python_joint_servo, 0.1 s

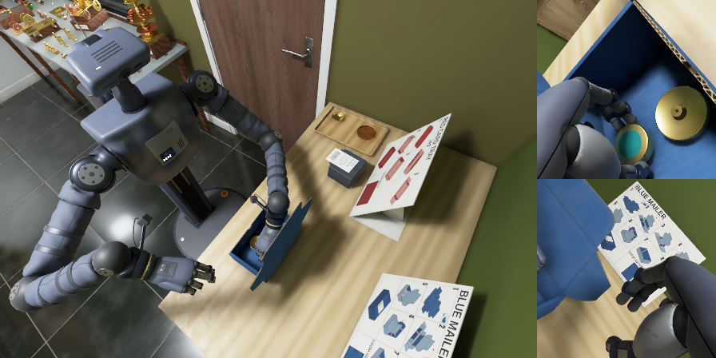R joints 48 68 -29 127 72 -66 21, 496 -237 273, 22 13 -97, 84 47 25, 35, tips 15 22 124, 23 72 125, 6 72 125, -10 40 66, -21 39 60. L joints 46 16 -54 85 63 -67 -42, 536 -31 24, 16 -1 -99, -4 100 -2, 41, tips 15 -17 124, 23 -72 126, 6 -73 126, -10 -42 59, -22 -40 54. Torso joints 661. Base. Camera 778 -205 969, -39 37 -84, 79 60 -9
right.servo_j([0.829, 1.195, -0.511, 2.217, 1.257, -1.154, 0.373])
right.gripper.move(0.035)
right.move_thumb(0.015, 0.022, 0.124)
right.move_index(0.023, 0.072, 0.125)
right.move_middle(0.006, 0.072, 0.125)
right.move_ring(-0.010, 0.040, 0.066)
right.move_little(-0.021, 0.039, 0.060)
left.servo_j([0.801, 0.285, -0.943, 1.489, 1.094, -1.170, -0.731])
left.gripper.move(0.041)
left.move_thumb(0.015, -0.017, 0.124)
left.move_index(0.023, -0.072, 0.126)
left.move_middle(0.006, -0.073, 0.126)
left.move_ring(-0.010, -0.042, 0.059)
left.move_little(-0.022, -0.040, 0.054)
torso.move(0.661)
base.move(0.000, 0.000, 0.000)

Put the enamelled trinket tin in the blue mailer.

right.move_ring(-0.010, 0.040, 0.065)
left.servo_j([0.800, 0.285, -0.943, 1.490, 1.092, -1.168, -0.731])
left.gripper.move(0.042)
left.move_thumb(0.015, -0.016, 0.124)
left.move_index(0.023, -0.074, 0.126)
left.move_middle(0.006, -0.075, 0.126)
left.move_ring(-0.010, -0.041, 0.060)
left.move_little(-0.021, -0.040, 0.054)
